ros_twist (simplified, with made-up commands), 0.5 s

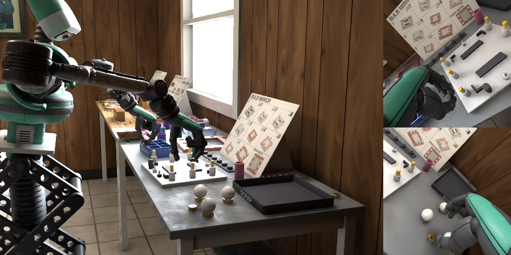R 443 -362 916, 0 0 -100, 99 17 0, 43, tips 15 18 124, 24 76 126, 6 76 125, -10 40 66, -21 39 60. L 407 72 874, 0 0 -100, -100 3 0, 8, tips 15 -33 124, 24 -55 125, 6 -58 125, -10 -42 56, -22 -42 51. Base. Camera 125 -1491 1222, 28 94 -19, 96 -28 -1

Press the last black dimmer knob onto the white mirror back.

right_twist: {linear: {x: 0.000, y: 0.000, z: 0.000}, angular: {x: 0.00, y: 0.00, z: 0.00}}
right_gripper: {position: 0.043}
right_thumb: {thumb_x: 0.000, thumb_y: 0.000, thumb_z: 0.000}
right_index: {index_x: 0.000, index_y: 0.000, index_z: 0.000}
right_middle: {middle_x: 0.000, middle_y: 0.000, middle_z: 0.000}
right_ring: {ring_x: 0.000, ring_y: 0.000, ring_z: 0.000}
right_little: {little_x: 0.000, little_y: 0.000, little_z: 0.000}
left_twist: {linear: {x: 0.007, y: -0.234, z: -0.014}, angular: {x: 0.00, y: -0.01, z: -0.33}}
left_gripper: {position: 0.000}
left_thumb: {thumb_x: 0.000, thumb_y: 0.000, thumb_z: 0.000}
left_index: {index_x: 0.000, index_y: 0.000, index_z: 0.000}
left_middle: {middle_x: 0.000, middle_y: 0.000, middle_z: 0.000}
left_ring: {ring_x: 0.000, ring_y: 0.000, ring_z: 0.000}
left_little: {little_x: 0.000, little_y: 0.000, little_z: 0.000}
cmd_vel: {linear: {x: 0.000, y: 0.000}, angular: {z: 0.000}}
